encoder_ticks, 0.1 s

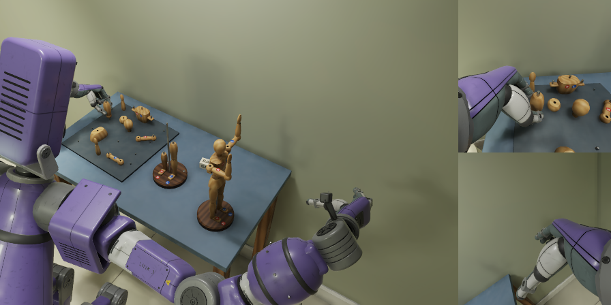R joints 130 111 -48 62 109 -80 29, 311 -695 359, 67 47 -57, 57 -82 0, 96, tips 15 -12 123, 21 106 124, 4 106 125, -13 107 122. L joints 121 51 -90 79 105 -36 26, 677 166 63, -5 -59 -81, -100 9 0, 10, tips 15 -28 124, 15 -62 125, 6 -44 70, -10 -40 62. Torso joints 229. Base. Camera -340 -616 1094, 68 19 -71, 33 -94 6
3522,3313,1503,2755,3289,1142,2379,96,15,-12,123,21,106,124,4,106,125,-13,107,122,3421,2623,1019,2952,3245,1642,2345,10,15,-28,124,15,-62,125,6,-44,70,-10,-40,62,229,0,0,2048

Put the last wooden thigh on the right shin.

3522,3313,1503,2755,3289,1142,2379,96,15,-12,123,21,106,124,4,106,125,-13,107,122,3463,2629,992,3019,3172,1644,2459,0,16,-43,120,17,-49,121,6,-44,67,-10,-40,59,229,0,0,2048
